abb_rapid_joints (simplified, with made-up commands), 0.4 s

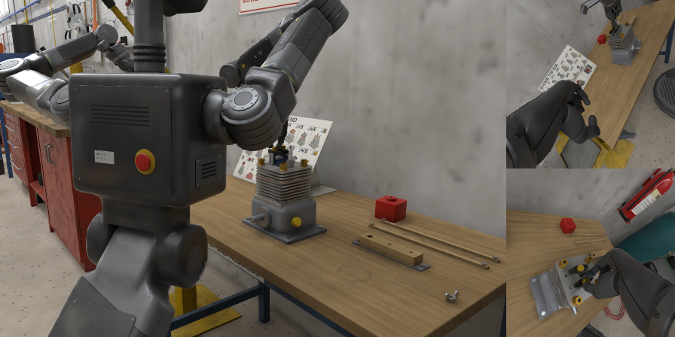R joints 136 12 -122 109 -69 95 -23, 398 -112 1008, 0 0 -100, 21 -98 0, 0, tips 15 37 125, 16 59 126, 6 44 67, -10 41 59, -21 40 54. L joints 138 76 -109 96 125 -83 -36, 412 363 1113, 0 0 -100, -50 87 0, 12, tips 17 -28 106, 17 -67 108, 6 -43 74, -10 -40 66, -21 -39 59. Torso joints 253. Base. Camera -688 -572 1233, 87 42 -24, 43 -90 -1
T_ROB_R: MoveAbsJ [136.1,11.9,-121.9,109.5,-68.7,95.2,-22.9], v10, fine, tool0;
T_ROB_R: g_MoveTo 0.0;
T_ROB_R: Set_thumb [15.0,36.6,124.6];
T_ROB_R: Set_index [15.6,59.0,126.1];
T_ROB_R: Set_middle [6.4,43.9,67.3];
T_ROB_R: Set_ring [-9.7,41.0,59.4];
T_ROB_R: Set_little [-21.3,40.1,53.8];
T_ROB_L: MoveAbsJ [138.0,76.3,-109.0,96.1,125.2,-83.0,-36.4], v10, fine, tool0;
T_ROB_L: g_MoveTo 12.2;
T_ROB_L: Set_thumb [17.2,-27.7,106.1];
T_ROB_L: Set_index [17.2,-66.8,108.0];
T_ROB_L: Set_middle [6.3,-43.0,73.7];
T_ROB_L: Set_ring [-10.1,-40.1,66.0];
T_ROB_L: Set_little [-21.3,-39.3,59.2];
Set_torso [252.8];
Set_base [0.0,0.0,0.0];

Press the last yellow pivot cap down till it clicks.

T_ROB_R: MoveAbsJ [136.1,12.0,-121.9,109.3,-68.6,95.2,-23.1], v10, fine, tool0;
T_ROB_R: g_MoveTo 3.0;
T_ROB_R: Set_thumb [14.9,34.2,124.6];
T_ROB_R: Set_index [15.7,61.7,126.1];
T_ROB_R: Set_middle [6.3,43.7,67.4];
T_ROB_R: Set_ring [-9.8,40.9,59.3];
T_ROB_R: Set_little [-20.9,40.1,53.5];
T_ROB_L: g_MoveTo 12.3;
T_ROB_L: Set_thumb [17.1,-27.6,106.1];
T_ROB_L: Set_index [17.5,-66.1,107.9];
T_ROB_L: Set_middle [6.3,-43.4,73.4];
T_ROB_L: Set_ring [-10.2,-40.6,65.3];
T_ROB_L: Set_little [-21.3,-39.7,58.9];
Set_base [-0.1,0.1,0.0];
